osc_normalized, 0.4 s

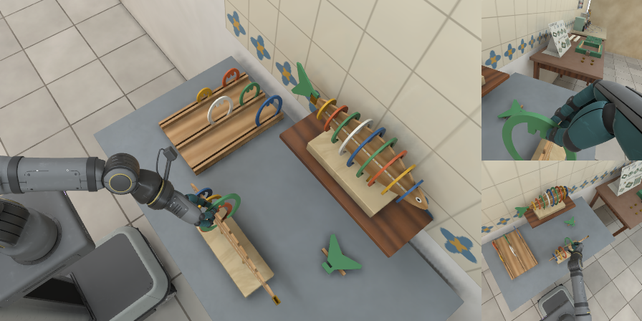R 484 -300 382, 58 -3 -82, -4 -100 1, 3, tips 12 31 104, 17 46 105, 3 47 105. Base. Camera 396 -542 1145, 25 35 -90, 80 -59 -1

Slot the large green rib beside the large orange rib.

[0.001, -0.001, -0.498, 0.000, 0.000, 0.000, 1.00, 0.000, 0.000, 0.000, 0.000, 0.000, 0.000, 0.000, 0.000, 0.000, 0.000, 0.000, 0.000]
